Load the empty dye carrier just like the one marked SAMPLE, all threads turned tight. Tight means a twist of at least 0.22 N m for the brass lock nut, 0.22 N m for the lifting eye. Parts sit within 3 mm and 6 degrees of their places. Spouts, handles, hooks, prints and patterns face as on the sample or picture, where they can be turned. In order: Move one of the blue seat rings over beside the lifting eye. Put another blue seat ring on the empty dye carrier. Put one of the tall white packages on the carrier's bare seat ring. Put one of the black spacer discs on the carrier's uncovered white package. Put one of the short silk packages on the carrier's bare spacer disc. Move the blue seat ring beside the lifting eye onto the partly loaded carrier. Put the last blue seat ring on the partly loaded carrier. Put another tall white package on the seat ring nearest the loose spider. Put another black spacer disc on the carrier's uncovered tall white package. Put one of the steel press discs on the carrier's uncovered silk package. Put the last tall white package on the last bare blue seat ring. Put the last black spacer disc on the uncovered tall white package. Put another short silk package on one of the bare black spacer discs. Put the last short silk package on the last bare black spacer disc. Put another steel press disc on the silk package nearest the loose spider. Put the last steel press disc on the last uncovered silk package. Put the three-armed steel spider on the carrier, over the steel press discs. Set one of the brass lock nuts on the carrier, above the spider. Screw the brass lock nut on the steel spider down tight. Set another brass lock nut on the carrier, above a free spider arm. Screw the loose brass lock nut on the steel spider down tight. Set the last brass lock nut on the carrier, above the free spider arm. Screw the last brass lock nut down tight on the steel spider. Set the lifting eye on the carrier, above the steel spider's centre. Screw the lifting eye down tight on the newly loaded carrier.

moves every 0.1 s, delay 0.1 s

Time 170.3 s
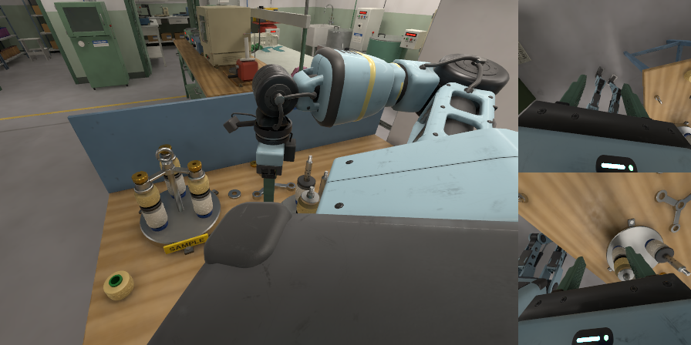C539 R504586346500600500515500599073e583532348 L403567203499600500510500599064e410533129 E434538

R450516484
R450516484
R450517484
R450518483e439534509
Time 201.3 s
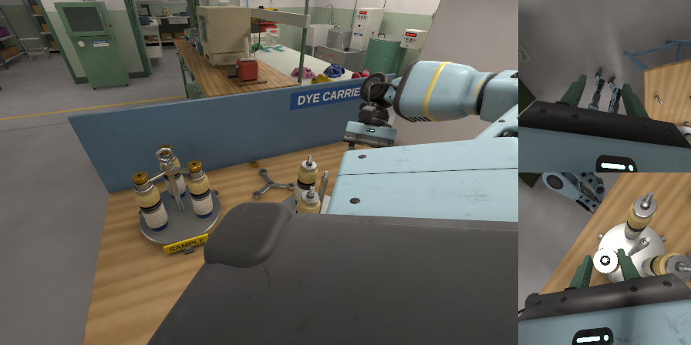C539 R563593363477582447408500540045e604529324 L403567203499600500510500599064e410533129 E434538

R500512500
R500511500
hold
hold
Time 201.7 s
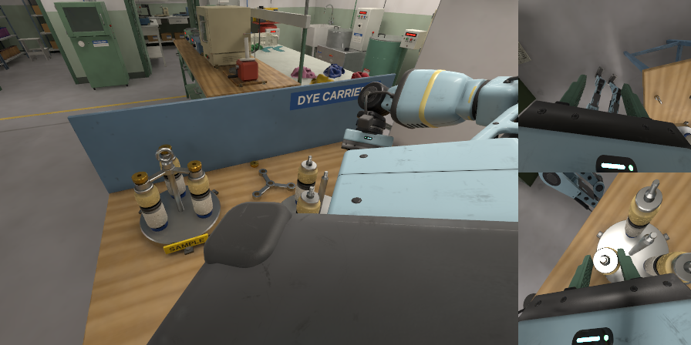C539 R563597363477582447408500540045e604530325 L403567203499600500510500599064e410533129 E434538

R500500500
hold
R500500500500500500514
hold
hold
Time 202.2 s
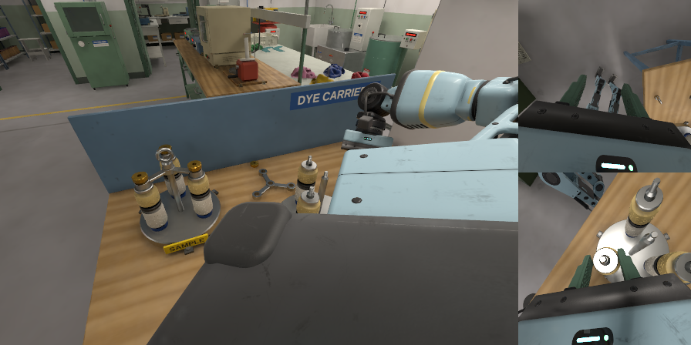C539 R563597363477582447408500540052e604530325 L403567203499600500510500599064e410533129 E434538

hold
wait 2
R503493507
R506485514500502500500
R506479521501507499500
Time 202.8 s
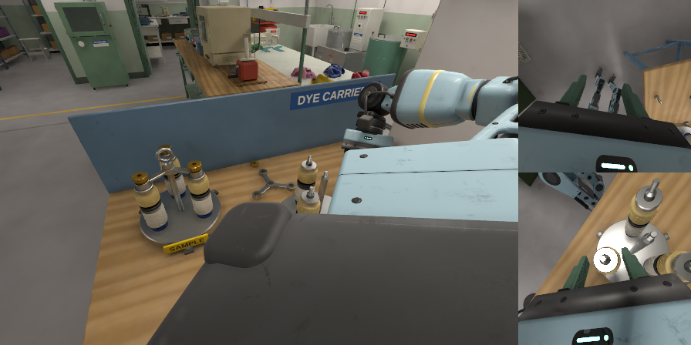C539 R563596364477582447408500540059e604530325 L403567203499600500510500599064e410533129 E434538

R506477524502513499500
R505481522503517498500
R503485519503519498500
R501488517503519498500
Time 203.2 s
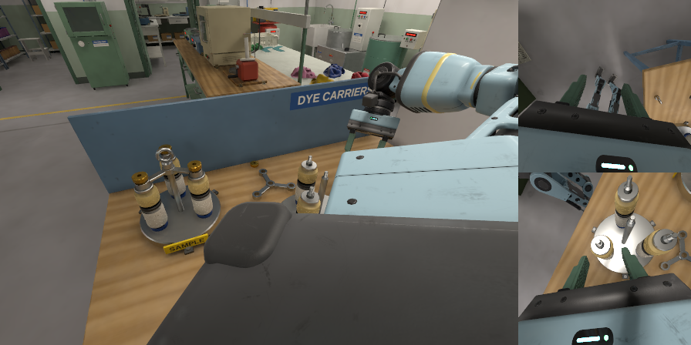C539 R566587374470584454416500555059e603528326 L403567203499600500510500599064e410533129 E434538

R499489517503519498477
R498490518502520497500
R497491518502520497500e500497498
R495493518502519498500
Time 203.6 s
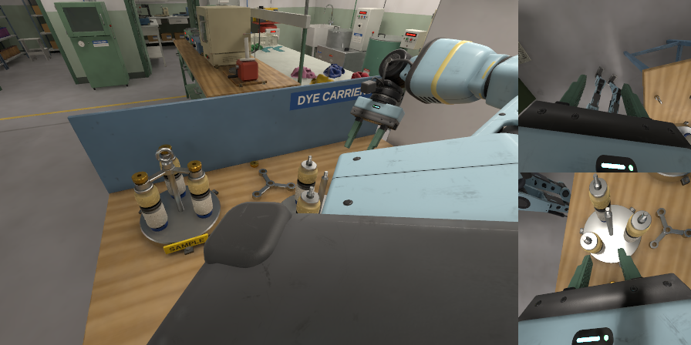C539 R566582381462586467436501576040e603525325 L403567203499600500510500599064e410533129 E434538

R493494518502519498500
R491496518502519497500
R489499517502519496500
R487502515501519496500
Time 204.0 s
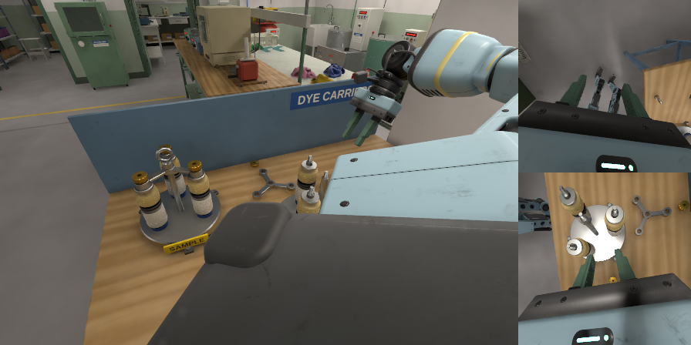C539 R563579389458589481460500592036e602523325 L403567203499600500510500599064e410533129 E434538

R486503514501519497500
R486505513501520497500
R486506511501520497500
R486507510500519496500
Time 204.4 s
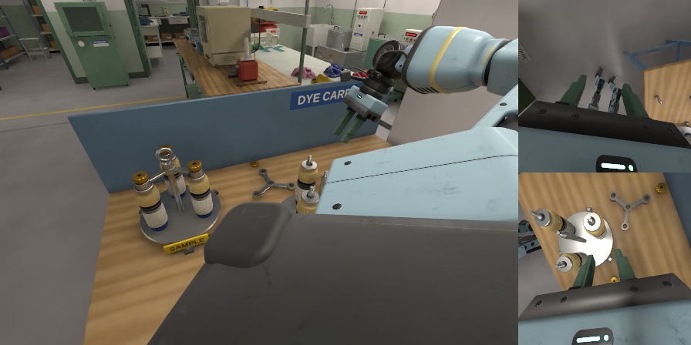C539 R557580395459591495488500599036e600520325 L403567203499600500510500599064e410533129 E434538

R486507509500519496500
R485508509500519497500
R486508508500519497500
R486509507499519497500
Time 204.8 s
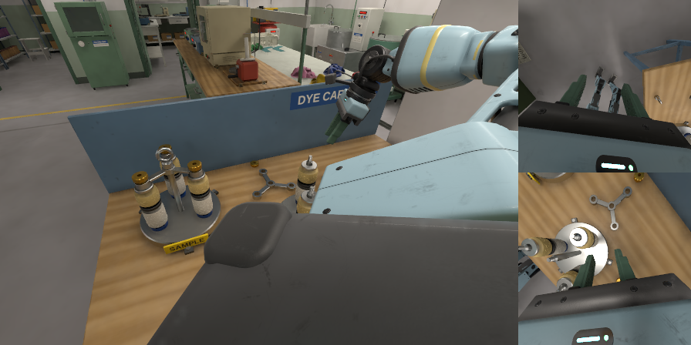C539 R551583400464593506516500599036e597515326 L403567203499600500510500599064e410533129 E434538

R487509507499520497500
R486510506499520497500
R487510506498519497500
R487510505498519497500
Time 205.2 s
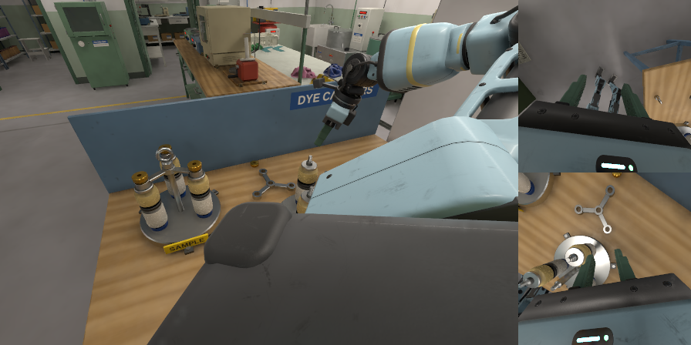C539 R545587403472595514544500590036e591509330 L403567203499600500510500599064e410533129 E434538

R487511505498519497500
R486511504498519497500e480491512
R487511504497520497500
R488510504497520498500
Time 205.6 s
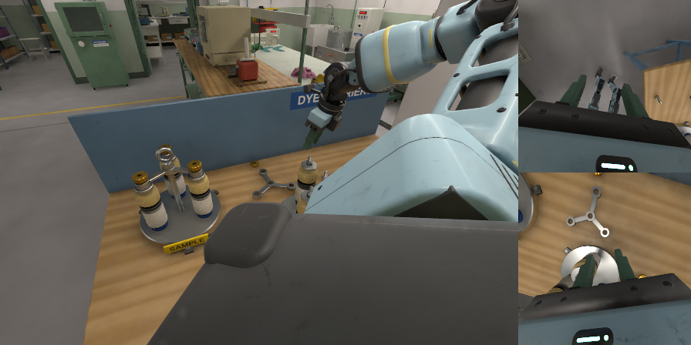C539 R539592405480596518567500574036e583504335 L403567203499600500510500599064e410533129 E434538

R487511504497520498500
R487511503497519498500
R487511503497519498500
R488511503497520498500
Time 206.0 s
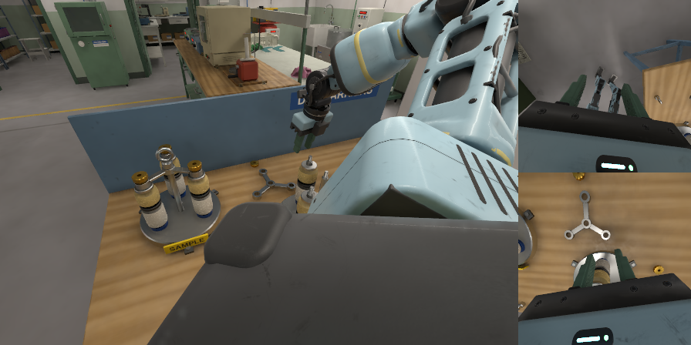C539 R533596406489598518586500551036e572501341 L403567203499600500510500599064e410533129 E434538

R487511502497520498500
R487511502497519499500
R487512502497519499500
R488512502497519499500
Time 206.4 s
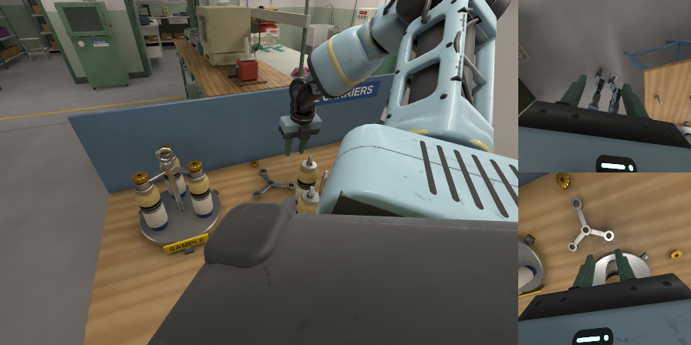C539 R527602408497599516598500521036e560501347 L403567203499600500510500599064e410533129 E434538

R487512502497519500500
R487512502497519500500
R487512501496519500500
R487512501496520501500
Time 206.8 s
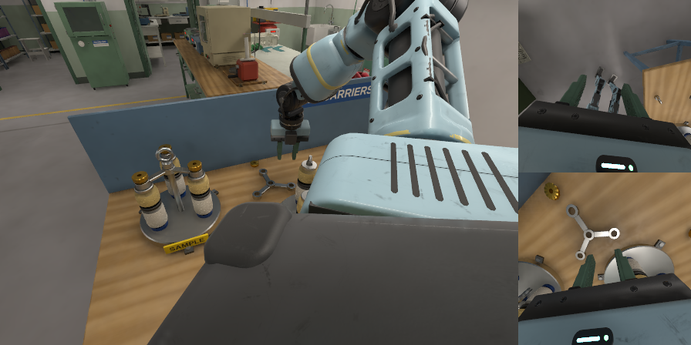C539 R522606409501599512600500496036e553504351 L403567203499600500510500599064e410533129 E434538

R487512502497520501500
R488513501497519501500
R487513501497519501500
R487514501497519501500
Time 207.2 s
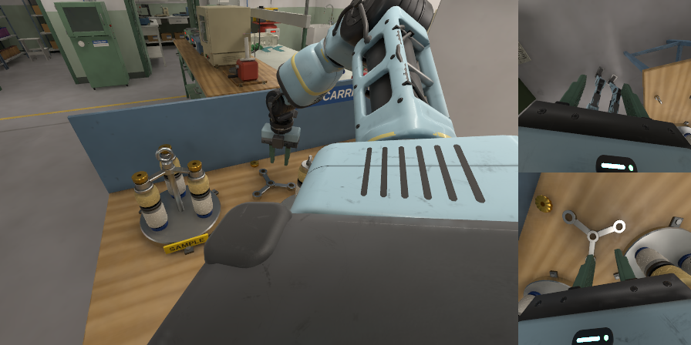C539 R516612409502600506594500467036e546508355 L403567203499600500510500599064e410533129 E434538

R486516502497519501500
R484522502497518502500
R483526502498515502500
R488526501499509501500
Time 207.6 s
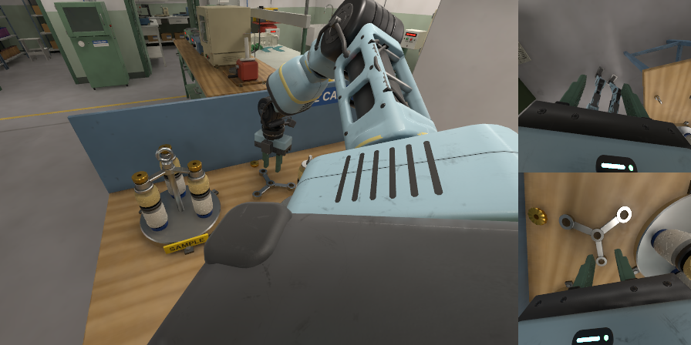C539 R510619410501600501582500442036e540515359 L403567203499600500510500599064e410533129 E434538

R494522501
R499513500
R500504500
hold
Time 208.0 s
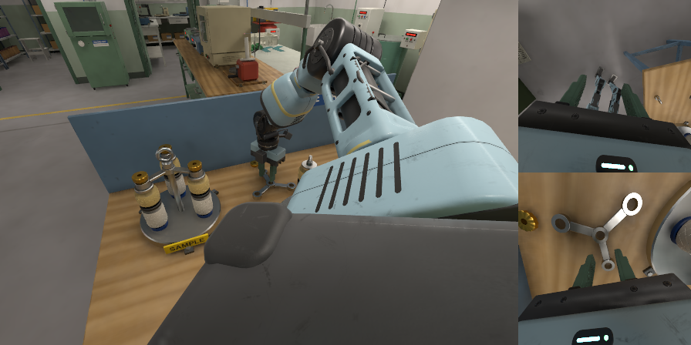C539 R507629410500600500577500436036e537522361 L403567203499600500510500599064e410533128 E434538

R500500500500500500500
R500500500
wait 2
R499508501
R498518501
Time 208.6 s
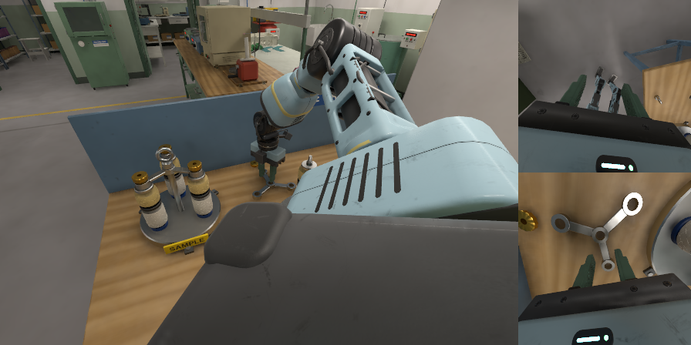C539 R507629410500600500577500436036e536522362 L403567203499600500510500599064e410533129 E434538

R499526501
R500528501
R500522500
R500514500
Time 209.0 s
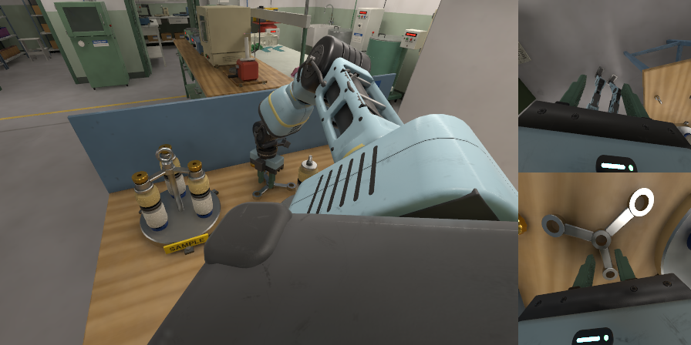C539 R506638410500600500577499436036e534529363 L403567203499600500510500599064e410533128 E434538

R499507500
hold
R500500500
R500500500500500500464
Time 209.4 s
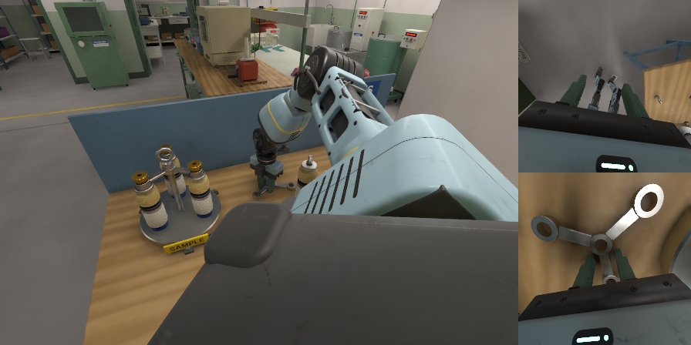C539 R506642410500600500577500436036e533532364 L403567203499600500510500599064e410533129 E434538

R500500500
hold
hold
hold
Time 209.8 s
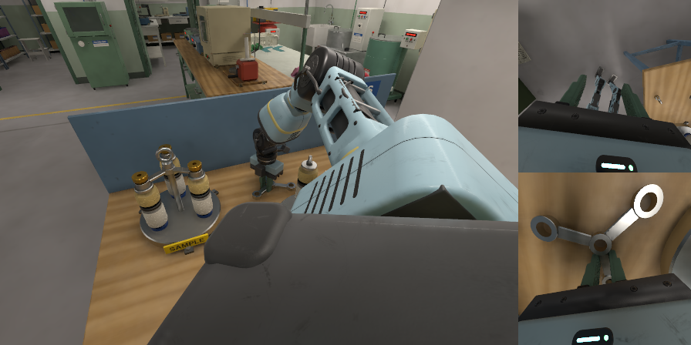C539 R506642410500600500577500436018e533532364 L403567203499600500510500599064e410533129 E434538

hold
R500490500
R500479500
R499463499
R501452497
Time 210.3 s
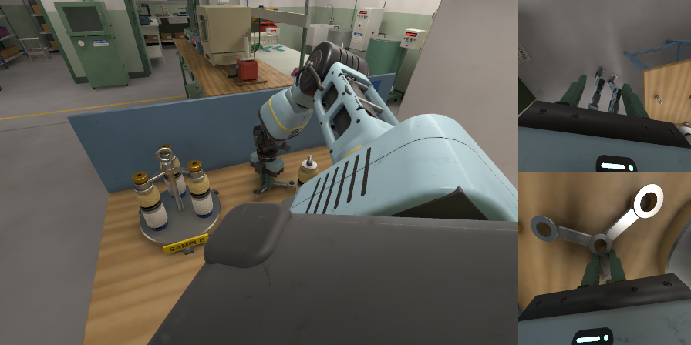C539 R506638410500600500577500436018e535529363 L403567203499600500510500599064e410533128 E434538

R502445495
R505445493
R508446489500499500500
R511448485
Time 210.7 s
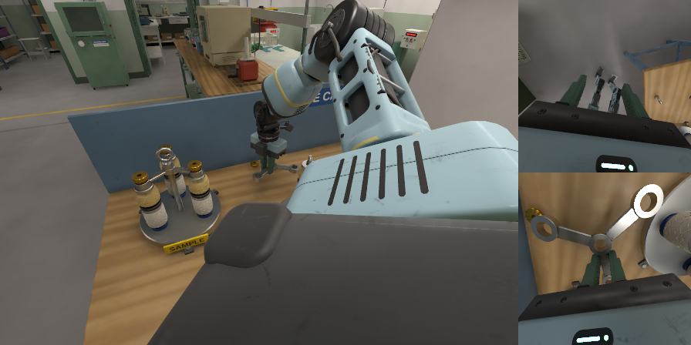C539 R507617408500600500577500436018e539513358 L403567203499600500510500599064e410533128 E434538

R515450480
R517452476
R520455471500499499500
R521459469e532472467
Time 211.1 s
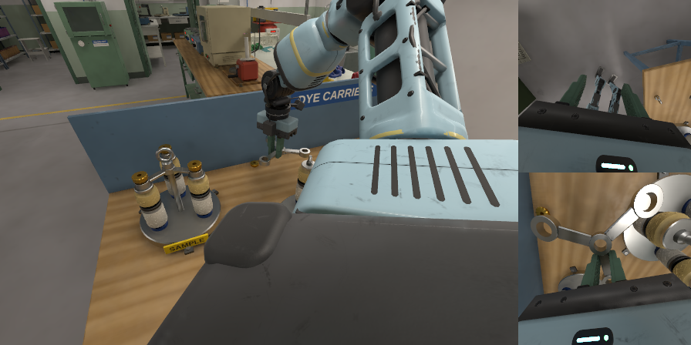C539 R513596400499600500577500436018e547496347 L403567203499600500510500599064e410533128 E434538

R523462466e545483467
R525465465500499500500e550490466
R527469463e551496464
R528472461e552502463
